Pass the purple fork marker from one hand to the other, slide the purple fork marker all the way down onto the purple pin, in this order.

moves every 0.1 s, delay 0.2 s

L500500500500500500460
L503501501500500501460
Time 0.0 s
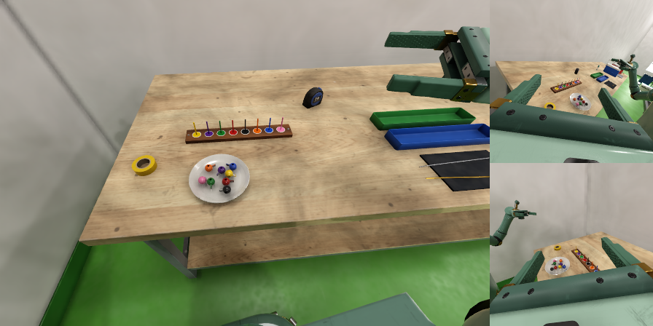C549 R552527330406507534533485593110e618577266 L398529300569507572572488432110e374578212

L509502502499500502460
L518506504497500503460
L529511507496501505462
R500499499 L538517510495501507500
L543521511495500508500
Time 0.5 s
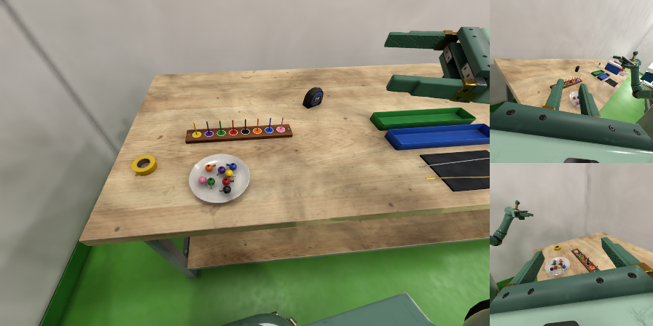C549 R552527331406507534533485593110e618577266 L406532302569513571572489432014e373577213

L546525511495500508500
L546528510495501507500e499498512
L545529510495501507500e500499516
L544530510494500507500e501499520
L543532510494500507500e503500525
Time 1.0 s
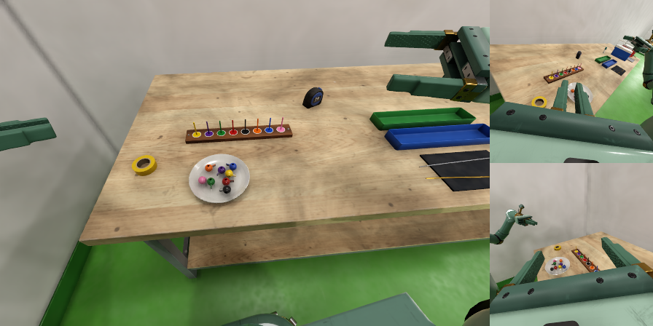C549 R552527330406507534533485593110e618577266 L429545308567529568573493432014e372575218

L543533510495501507500e507505529
L542534510495501508500e511509532
L541535510495501508500
L539536511495500508500
L538537512494500507500
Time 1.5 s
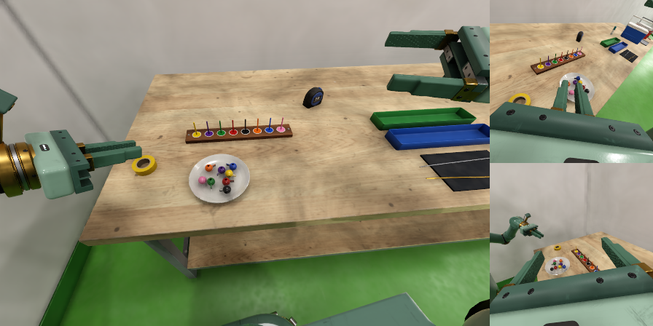C549 R552527330406507534533485593110e619577266 L451563314563544564573496432014e376578233

L537538513494501507500
L535540514495501508500
L529537514495500508500
L522531512495500507500
L515523509496500506500
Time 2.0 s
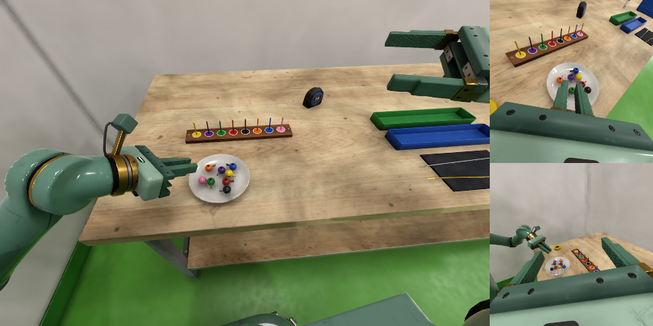C549 R552527330406507534533485593110e618577266 L470583322557558559573499431014e389584249

L508515506497500504500
L504508503498500502500
hold
hold
hold
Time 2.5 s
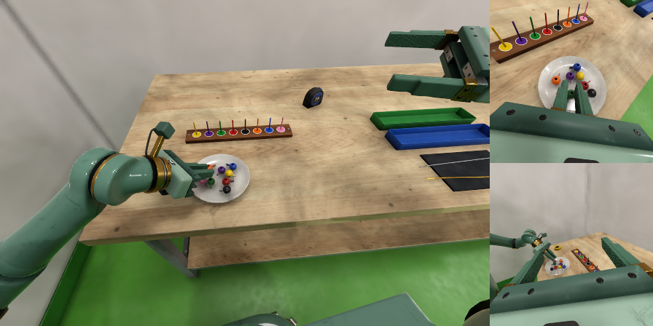C549 R552527330406507534533485593110e618577266 L474591325553564556573500431014e393585253

hold
L502503502500499500500
L504507504500498500500
L506511506500497500500
L507514508
L507513508
L506510506
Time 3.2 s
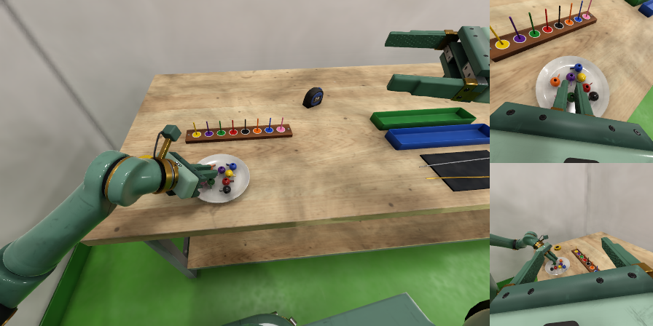C549 R552527330406507534533485593110e618577266 L476595328551564557575500433014e396587254

L503507504
L502504502501499500500
hold
hold
hold
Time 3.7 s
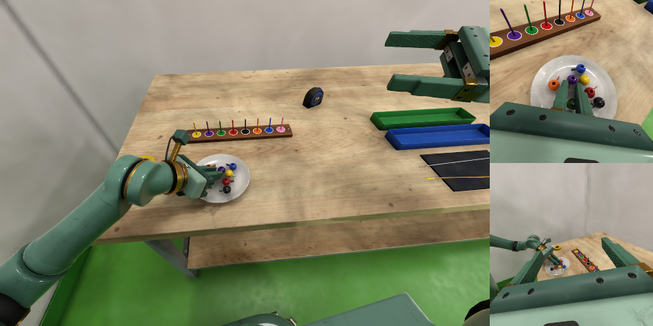C549 R552527330406507534533485593110e618577266 L478599330551564558575500434014e399589254

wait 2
R497502499500500499460 L500500500500500500486
R492505499500500498460
R484510499500500496460
R477514499500500494462
R471518499500499493500
R467520499501499493500 L500499499
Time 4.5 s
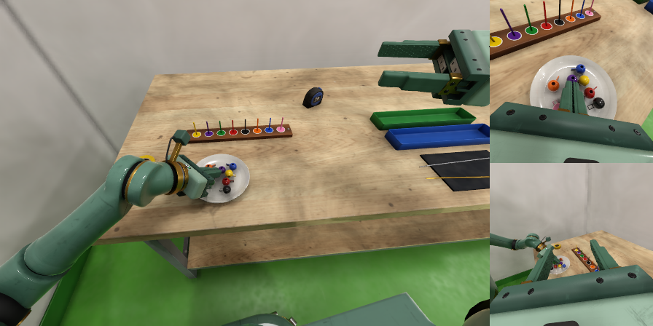C549 R547530330407511534532484593052e619576266 L478599330551564558575500434001e399589254

R466521499501500493500 L499497499
R466521499500500493500 L499495499
R465521499500500493500e499492514 L498491499501503501500
R465520500500500494500e496494517 L496487499502506501500
R465520500500500494500e493494520 L493484500503511502500
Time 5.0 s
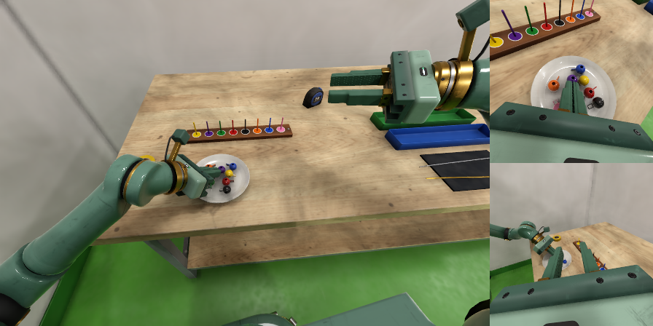C549 R530542330409523533529479594032e619572271 L478597329551564558575500434001e398588255

R465520500500500493500e489496524 L490483502504516503500
R465520500501500493500e484501526 L489482503505518503500
R465519501501500493500e479505528 L488482503505518502500
R465519501500500493500 L488482503505518502500
R465518501500500493500 L487483504505518503500
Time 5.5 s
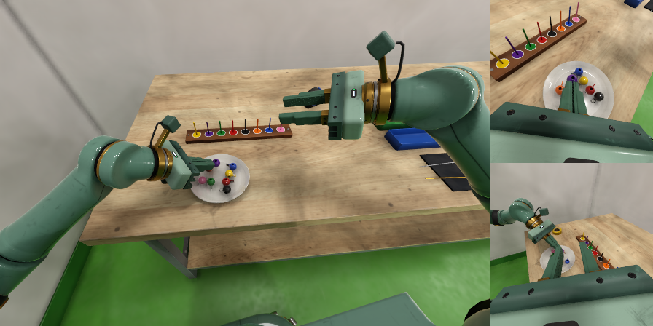C549 R511553330412534533525475593032e612572284 L474589330561563548556509418001e391580257

R464518501500500493500 L487483505505518503500
R464518502500500493500 L487483505505518503500
R464517503500500493500 L486484505505518502500
R463516503500500493500 L486485505505518502500
R462515503500500493500 L486484505506518503500
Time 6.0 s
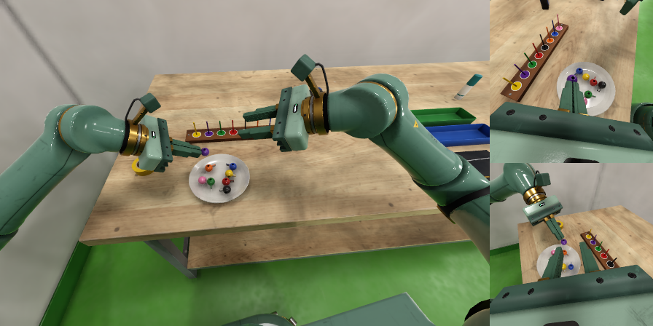C549 R492563331417545532521472594032e596575297 L467580333571563532526519405001e387570261

R463514504500500493500 L487485505506518503500
R469511505500500494500 L488487505505517503500
R475508505500500494500 L491490505505516503500
R483504503500500495500 L495492503504512502500
R490501501 L497495501502507501500
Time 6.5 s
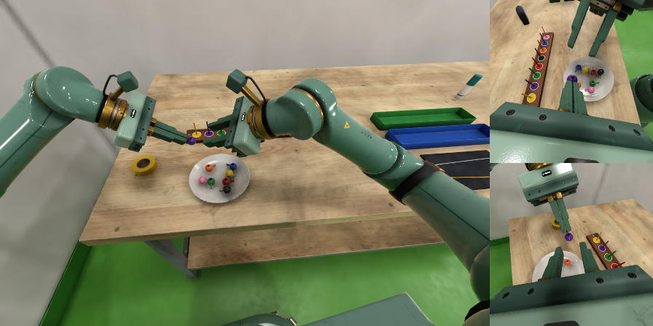C549 R474571333422554532517469594032e578575307 L460573335576564514494529404001e387560267

R496500500501500499500 L498498500501503501500
R499500500
hold
hold
hold
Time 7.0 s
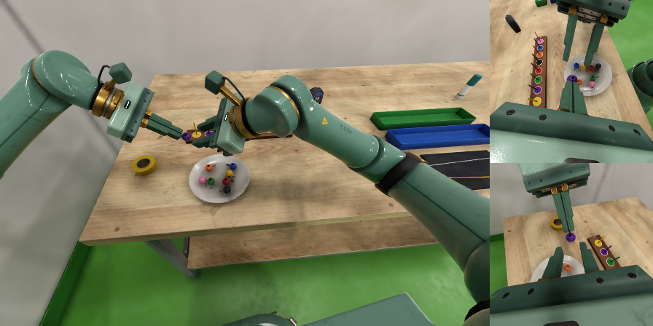C549 R470571334424557532516468593032e575573309 L459571336576565509484532406001e388558269

hold
hold
R501499499
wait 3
R497501501
R493503502
R488505503499500500500
R485506504
R485505505
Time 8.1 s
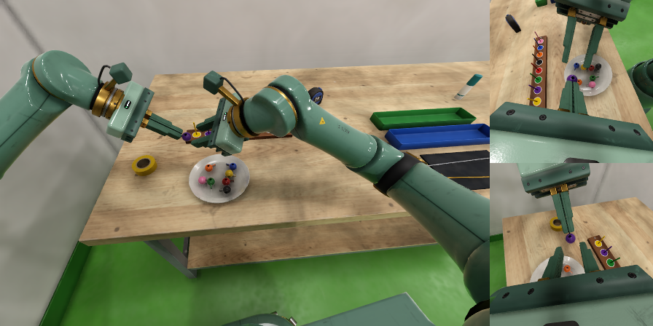C549 R468572334424557532516468594032e572574309 L459571336576565509484532406001e387558269

R488503503
R492501501
R496500501
R498500501
hold
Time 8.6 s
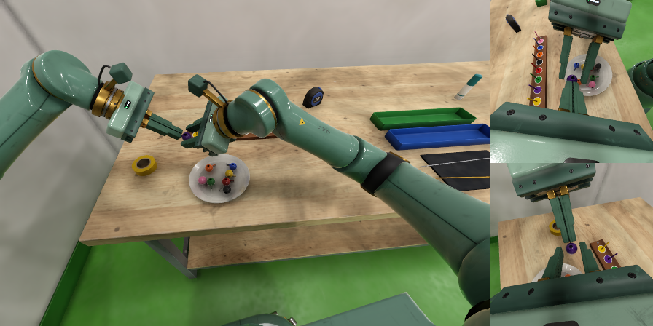C549 R461575336425557532516469594032e567574310 L459571336576565509484532406001e388558269

hold
hold
R500499499500500500484
hold
hold
hold
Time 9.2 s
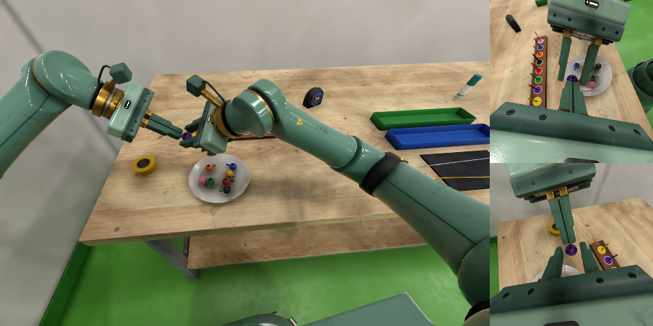C549 R461575337425557532516469594021e567574310 L459571336576565509484532406001e388558269

R501499499500500500493
R501499499500500500504
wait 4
L500499499500501500510
L500499499500501500508
hold
hold
hold
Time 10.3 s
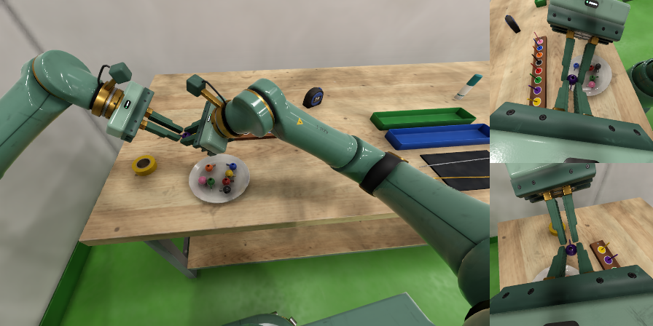C549 R461575337425557532516469594021e567574310 L459571336576565508483531407008e388558269

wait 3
R501500500500501500500 L499499500
R503501502499503501500 L497497500
R506501507497508501500e500506496 L493493499
R508501513495512502500 L489489498500499499500
R508502519494515503500 L485486497500499498500
R507502524494516503500e500495504 L483485497501500496500
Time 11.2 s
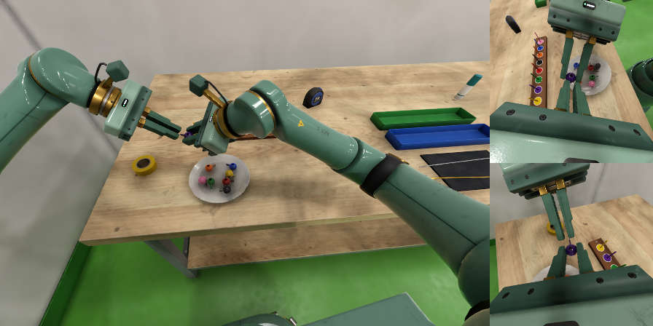C549 R463575339426557536524472593021e567576308 L457569336576565508484532407008e386556268

R506502527494517502500e503483510 L484485498501501495500
R505502528494517502500e504475513 L487487498500500495500
R505502528494516503500e503474513 L491490499500500496500
R505504528494516503500e500475512 L495494499
R504505527493516503500e497476511 L498496499500500499500
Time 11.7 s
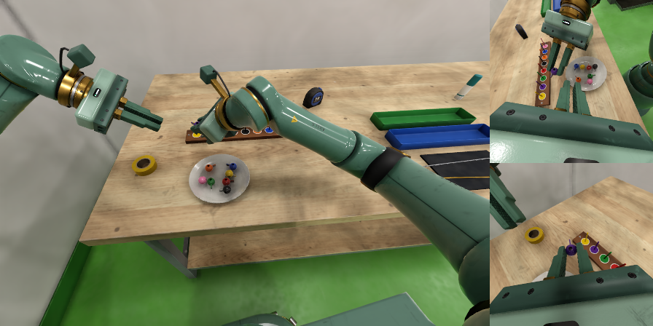C549 R466577352437559550551484584021e568568313 L449562335580559509486533407008e383555265

R503506526493516503500e493478509
R502508523494516502500e492480508
R502509518494515502500e491480507
R502509511495513502500e493482506 L500500500
R501506505497509501500e495487504
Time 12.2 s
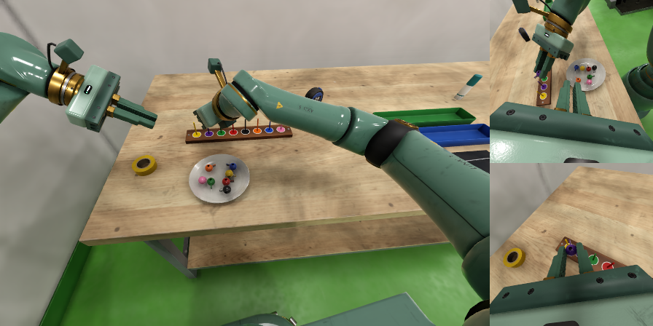C549 R468580365448562559572495569021e565559317 L448561335581558509487534407008e383555265

R501503501499505500500e497493502
R501501499499502500500
hold
hold
R500499500
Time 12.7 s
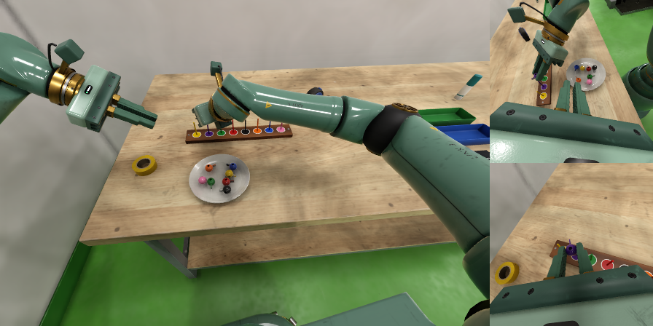C549 R468583369456565562582500558021e563553319 L448561335581558509487534407008e383555265

R499501502
R497503504e496497501
R496506505e495495502
R497505505501500499500e496496502
R499505503e498498501
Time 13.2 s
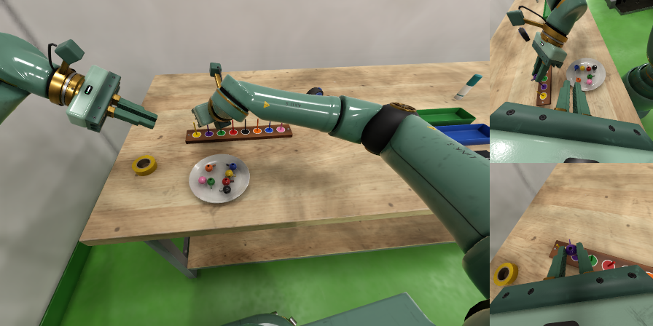C549 R467585370456565562582500558021e562552319 L448561335581558509487534407008e383555265

R500504500
R500504499
R500504499
R500504500
R500506500
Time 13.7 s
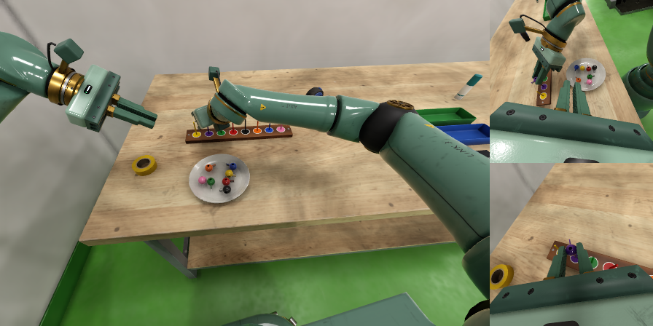C549 R467588371457565563582499558021e561552319 L448561335581558509487534407008e383554265

R500508499
R500510499
R500512499
R500513499e500501499
R500513499e500498500
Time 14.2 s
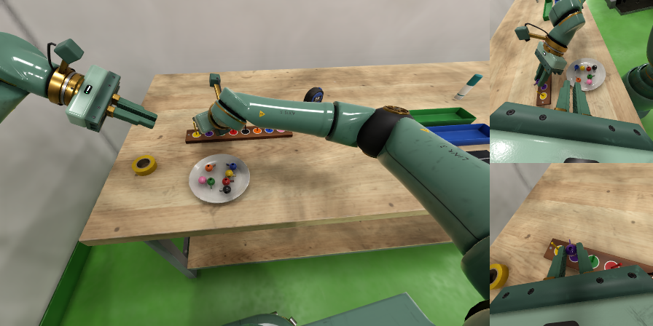C549 R467593371457565563582499558021e561555318 L448561335581558509487534407008e383555265

R501512499e500498501
R501511499e500499501
R500508500e500499500
R500504500e499499500
R500503499e500499500
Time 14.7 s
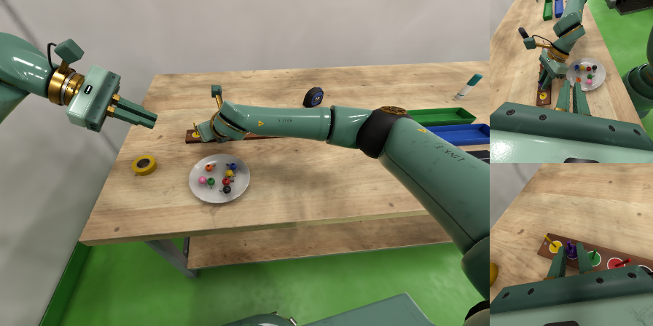C549 R467599371456565563582499558021e561555318 L448561335581558509487534407008e383554265

hold
hold
R500500499500500500510
R500500499500500500507
hold
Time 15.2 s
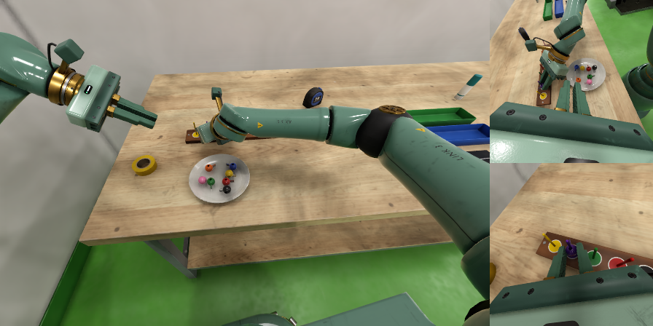C549 R467600371456565563582499558023e560554319 L448561335581558509487534407008e383555265

hold
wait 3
R501497498
R503492495
R505484491
R507477488
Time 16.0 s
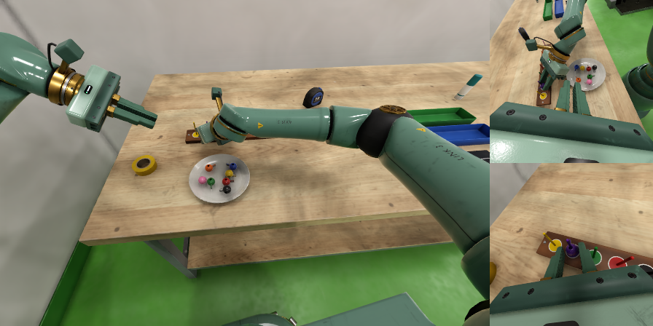C549 R467598370456565563582499558028e561554319 L448561335581558509487534407008e383555265

R510470485
R511466483
R511466484
R510470487
R507479491
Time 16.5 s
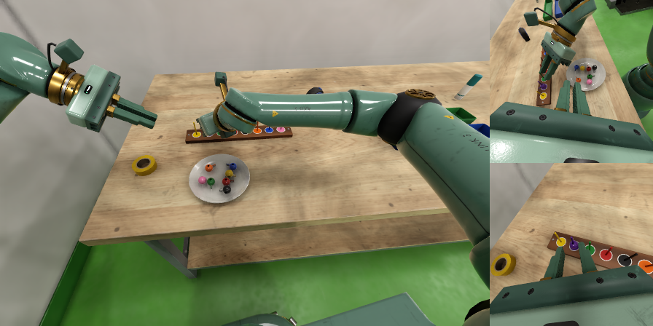C549 R472583363456565563582499558028e568545320 L448561335581558509487534407008e383555265

R505487495
R502493497
hold
hold
hold
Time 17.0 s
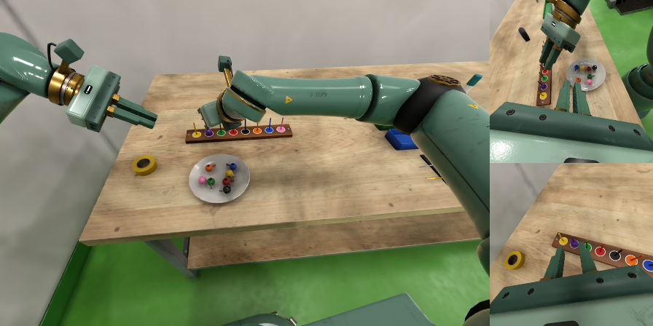C549 R475577360456565563582499558028e571541320 L448561335581558509487534407008e383555265

hold
hold
hold
hold
hold
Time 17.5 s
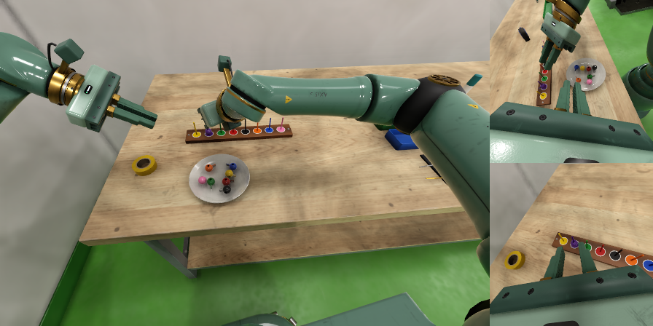C549 R475577360457565563582499558028e571541320 L448561335581558509487534407008e383555265

hold
hold
hold
hold
hold
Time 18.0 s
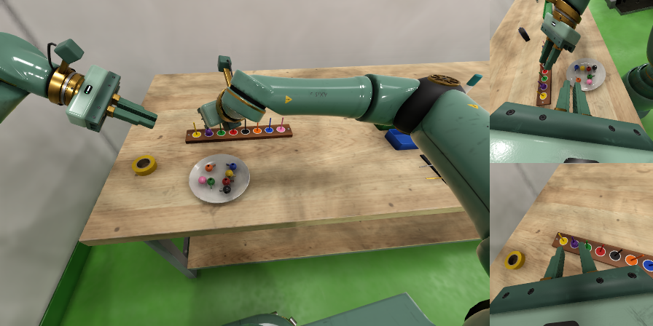C549 R475577360457565563582499558028e571541320 L448561335581558509487534407008e383555265

done
